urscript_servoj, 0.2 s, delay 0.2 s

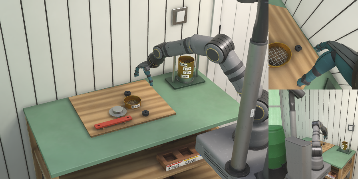R joints -43 33 -24 88 13 25 2, 569 229 113, 0 0 -100, 97 25 0, 81, tips 13 -15 101, 18 94 101, 3 95 103. Torso joints 574. Base. Camera -918 964 1096, 77 -36 -53, -42 -91 -1
servoj([-0.7508, 0.5768, -0.4217, 1.5370, 0.2235, 0.4356, 0.0427])
rq_move(0)
set_thumb([0.013, -0.015, 0.101])
set_index([0.018, 0.094, 0.101])
set_middle([0.003, 0.095, 0.103])
set_torso([0.574])
set_base([0.000, 0.000, 0.0000])

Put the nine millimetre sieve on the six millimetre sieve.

servoj([-0.9514, 0.7019, -0.4958, 1.5057, 0.1833, 0.3880, 0.2598])
set_index([0.018, 0.093, 0.102])
set_middle([0.004, 0.094, 0.103])
